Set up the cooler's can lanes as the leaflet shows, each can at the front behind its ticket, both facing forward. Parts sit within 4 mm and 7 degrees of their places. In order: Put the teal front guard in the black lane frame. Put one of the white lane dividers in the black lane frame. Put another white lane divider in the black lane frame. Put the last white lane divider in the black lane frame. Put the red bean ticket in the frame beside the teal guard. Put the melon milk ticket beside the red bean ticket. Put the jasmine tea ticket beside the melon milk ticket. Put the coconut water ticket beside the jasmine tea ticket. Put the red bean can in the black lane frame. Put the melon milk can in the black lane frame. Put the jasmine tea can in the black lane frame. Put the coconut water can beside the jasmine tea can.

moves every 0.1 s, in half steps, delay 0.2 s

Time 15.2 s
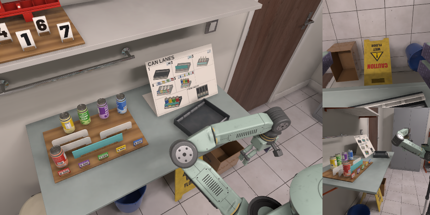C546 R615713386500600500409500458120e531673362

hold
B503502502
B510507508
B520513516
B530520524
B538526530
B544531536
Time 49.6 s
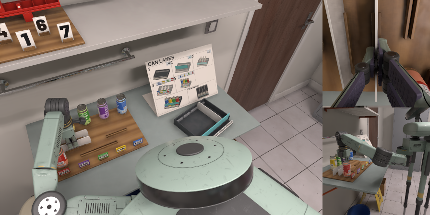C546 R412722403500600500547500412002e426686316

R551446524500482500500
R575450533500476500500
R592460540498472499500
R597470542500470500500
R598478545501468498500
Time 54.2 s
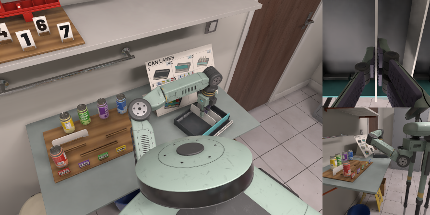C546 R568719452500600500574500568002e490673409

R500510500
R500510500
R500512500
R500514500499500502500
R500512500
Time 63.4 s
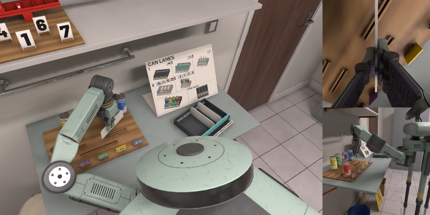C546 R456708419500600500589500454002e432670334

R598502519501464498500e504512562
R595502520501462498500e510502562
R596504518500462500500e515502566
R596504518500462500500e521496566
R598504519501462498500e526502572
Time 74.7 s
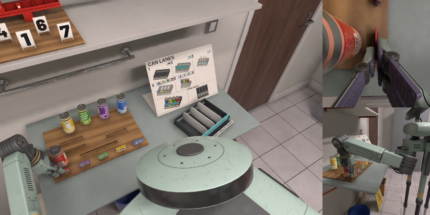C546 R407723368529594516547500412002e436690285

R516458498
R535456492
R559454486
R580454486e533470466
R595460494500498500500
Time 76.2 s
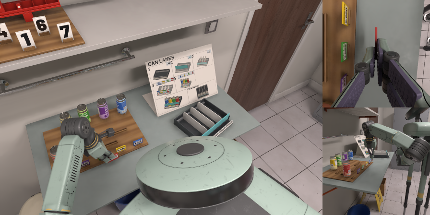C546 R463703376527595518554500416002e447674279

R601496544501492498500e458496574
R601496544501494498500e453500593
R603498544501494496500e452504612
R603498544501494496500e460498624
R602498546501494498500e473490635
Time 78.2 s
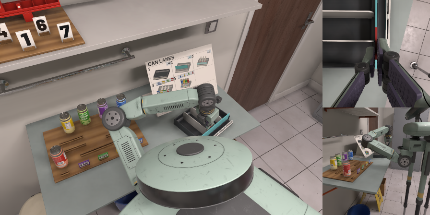C546 R571704423525594522568500427002e470676402

R586532561e578510532
R579534556e575512527
R570534551e567514522
R545534534
R519530518
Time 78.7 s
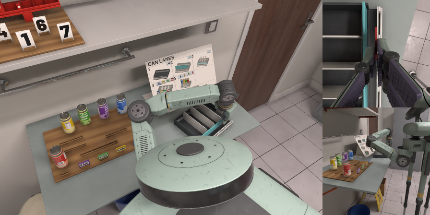C546 R594712438525594522568500427002e493678412

R505520508
hold
hold
hold
R500502500
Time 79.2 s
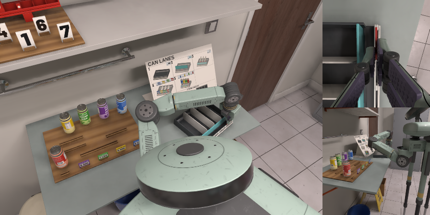C546 R600718443525594523568500427002e498681414

R503506499
R503510499
R503512499
R500512500
R500512500
R500512500
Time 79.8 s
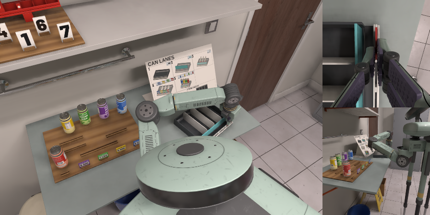C546 R601720442525594523568500427002e498682414

R500512500
R498510499
R498510499
R500508500
hold
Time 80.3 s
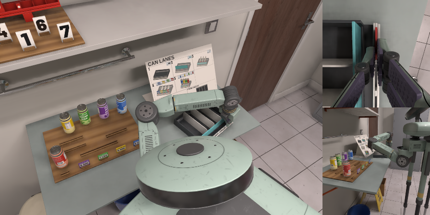C546 R601723442525594523568500427002e498683414

hold
R500502500500500500510
R500502500500500500508
hold
hold
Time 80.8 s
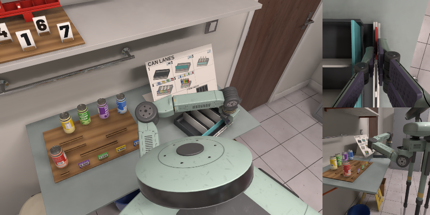C546 R601724442525594523568500427007e497684415

hold
hold
R500474500
R498448499
R487424495499500502500
R470416488499502504500
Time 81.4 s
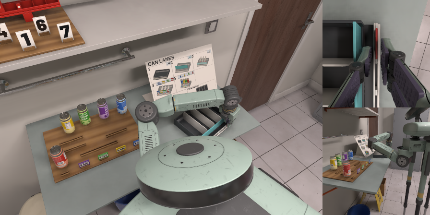C546 R601720442525594523568500427014e498683414

R446426479497502503500
R425444471497504503500e443484480
R409466465496504505500e429498479
R399482461496504505500
R397498460496504505500
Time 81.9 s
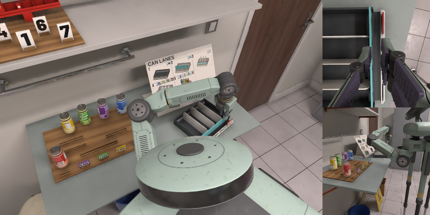C546 R587702437524595521566500425014e491675410

R394506459495506507500
R396510459493506508500
R397512460493506506500e422528463
R393512461493504506500e422534459
R393512461493504508500e421516444
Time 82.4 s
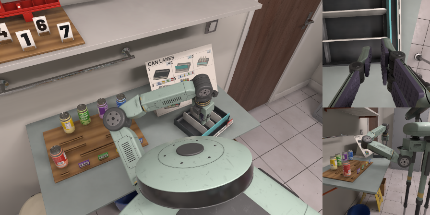C546 R560702427520597517563500422014e468678401

R392512462495506509500e419502426
R392512462495506509500e422496414
R395512466493506508500e431500413
R393512465493506508500e434498404
R393514465495506509500e441498398
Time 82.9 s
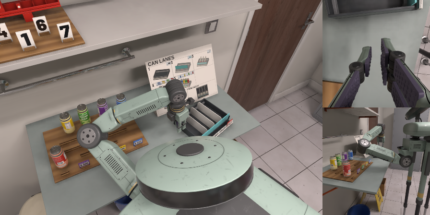C546 R531705417515598512559501419014e446682384

R395512468495506507500e451494393
R393512467495506507500e459490385
R393512467495506509500e468492389
R393512465495504509500e479492389
R393512467495504507500e487490385
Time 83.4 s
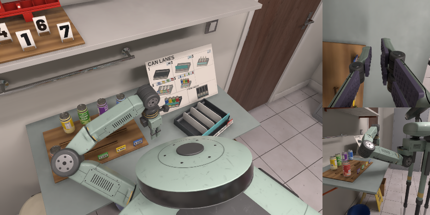C546 R502708408510599507554500416014e431681356

R393510467495506507500e491496396
R395510466495506507500e498498405
R395512466495504507500e506496408
R395512468497504507500e515488411
R396512468497504507500e515492422
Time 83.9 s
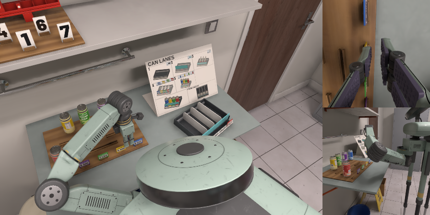C546 R474711399505600502550500413014e427681327

R406512470e519488434
R427516478499502504500e514494452
R456516487
R480510496
R494504500499500502500
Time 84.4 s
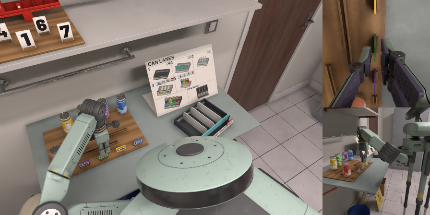C546 R450715391501600500547500412014e430679307

hold
hold
R502516501
R503534499
R501542498
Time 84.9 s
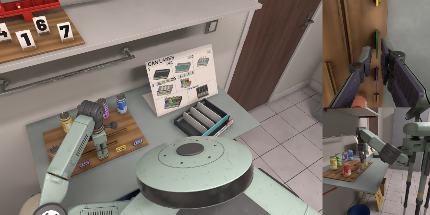C546 R448716391500600500547500412014e430680306

R500536500
R500522500
hold
hold
R500498500499500502486
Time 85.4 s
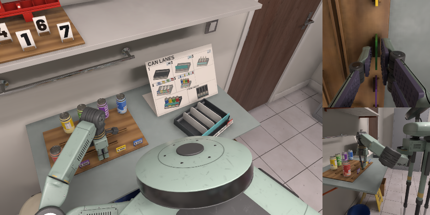C546 R449724391500600500547500412014e429684305

hold
hold
hold
hold
hold
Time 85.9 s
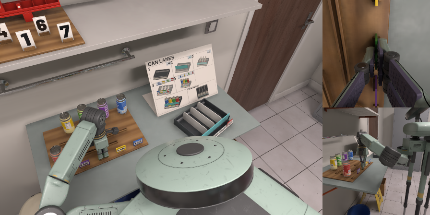C546 R449724391499600499547500412003e429684305

hold
hold
R500484500
R502468501
R516456504500498500500
R533454504
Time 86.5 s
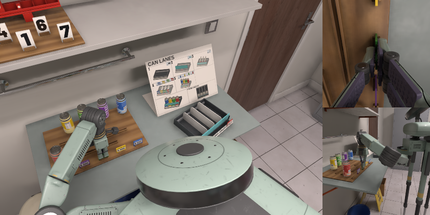C546 R448723391499600500547500412002e429683305

R560454511500498500500
R586460516501496498500
R600470518501496498500
R607476518501496498500
R609482519501494498500e506468567
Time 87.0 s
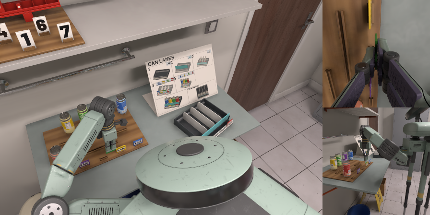C546 R461711393499600500549500413002e432674311

R611486519499494497500e496488587
R606488520501494498500e499494596
R606488520501494498500e504498607
R609488519501494498500e512500618
R610490521499494497500e524498621
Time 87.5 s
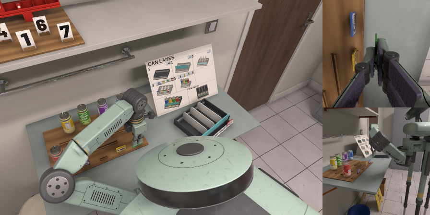C546 R489706398499600500554500416002e434666330

R605490522501494498500e534502623
R606492520501494498500e543512633
R608494520501494498500e555506624
R605496523500494500500e566500612
R606496526500494500500e575504606
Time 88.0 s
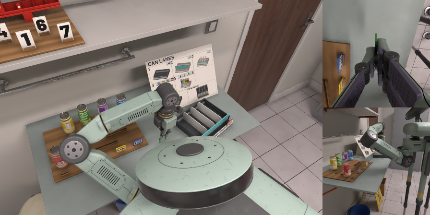C546 R519703403499600500558500419002e441666363

R605500528501494498500e582502594
R604506532501494498500e585506585
R604508536501494498500e590508578
R601514544501494498500e589504563
R597518548503494499500e588514560
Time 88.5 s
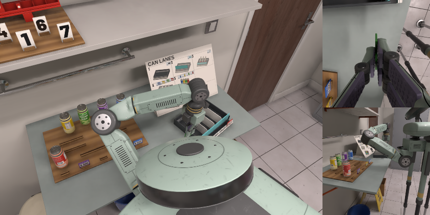C546 R547703410499600499563500422002e463666391

R594522551503494499500e588530560
R590528556
R588532560501496498500
R584534560
R578534558
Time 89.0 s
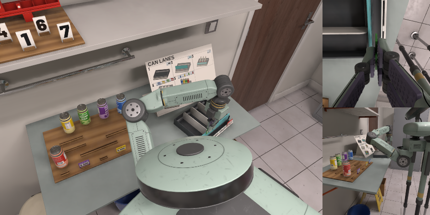C546 R573708422499600499567500426002e488670407

R566532551
R542532536
R518530520
R503518510
hold
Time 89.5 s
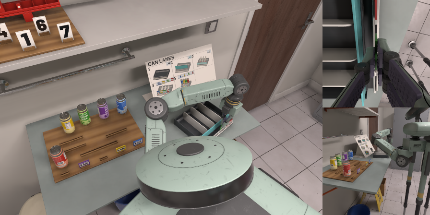C546 R593716434499600499568500426002e508674412

R499502502
hold
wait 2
R500502500
R498506499
R498510499501498498500
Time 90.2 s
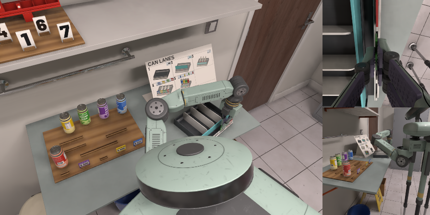C546 R593719436500600500568500426002e508676413

R500512500
R500512500500500500500
R500512500
R500512500
R500512500
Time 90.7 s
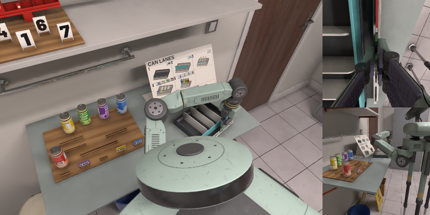C546 R593721435500600500568500427002e507677413

R500512500
R500512500
R500508500
hold
hold
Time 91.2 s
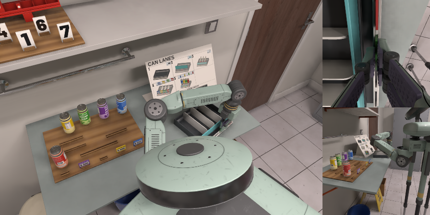C546 R593724435500600500568500427002e506678414

R500500500
hold
hold
hold
R500500500500500500510
R500502500500500500508
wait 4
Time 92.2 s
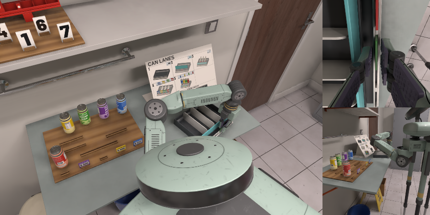C546 R593725435500600500568500427014e506678414

hold
hold
hold
R500478500
R496452499
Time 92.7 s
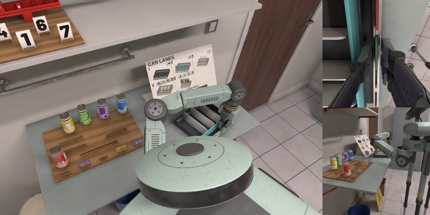C546 R593725435500600500568500427014e506678414

R486430497500502500500
R471422493
R450434485500504500500
R427448478500504500500
R409470475500506500500
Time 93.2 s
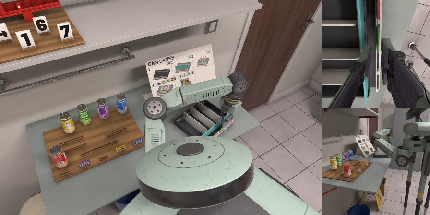C546 R590711435500600500567500426014e505672411

R401486472499506502500
R396496470499506502500
R396500468499506502500
R396502468497506501500e405524468
R398504469497506501500
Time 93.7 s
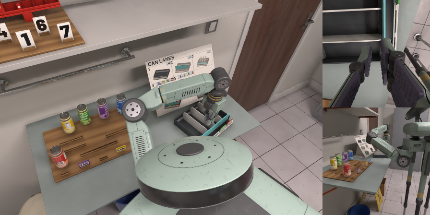C546 R566703428500600501564500423014e483669404

R398508469499506502500
R395510468499506502500
R396510468497506501500e415520437
R398512471497508501500e418510423
R398512471499508502500e423502410
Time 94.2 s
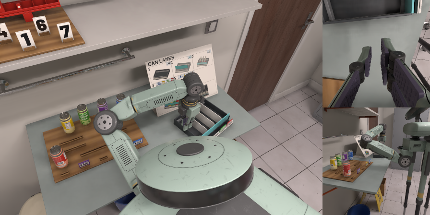C546 R539705420500600501559501419014e458676393

R398514471499506502500e429502402
R397514473497506501500e436498394
R399514474497506501500e445508399
R397512473499506502500e453508394
R397512473500506500500e464500387
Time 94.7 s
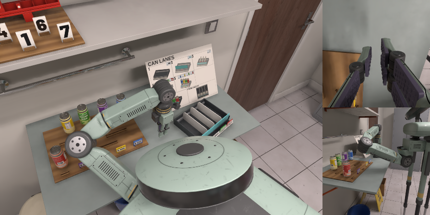C546 R511708412500600500554500416014e438677368

R396514475500506500500e472498384
R401514474499504502500e483498395
R400516476499504502500e489506406
R406514476499504502500e496500411
R430516481e499502435
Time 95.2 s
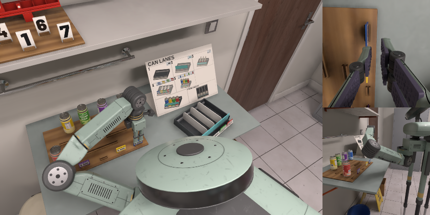C546 R483711405500600500549500413014e428678339

R457516490e499506465
R482512497
hold
hold
hold
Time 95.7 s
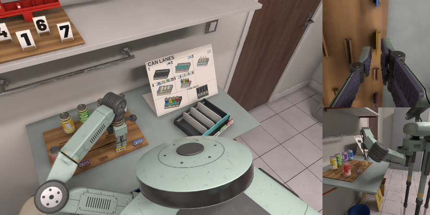C546 R467715401500600500548500412014e427680325

R501516498
R501534498500502500500
R500542500
R500536500
R500520500
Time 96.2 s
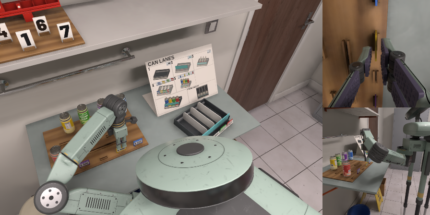C546 R467719401500600500547500412014e426682324

R500506500
hold
R500500500500500500486
hold
hold
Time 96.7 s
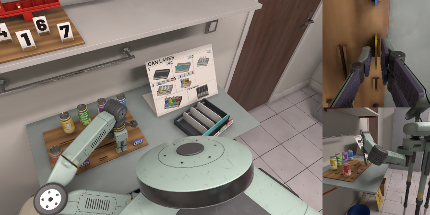C546 R467724401500600500547500412014e426684324

hold
hold
hold
hold
hold
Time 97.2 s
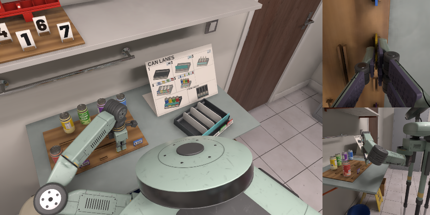C546 R467724401500600500547500412003e426684324

R500484500
R502468501
R516462502
R537468504
R566470506
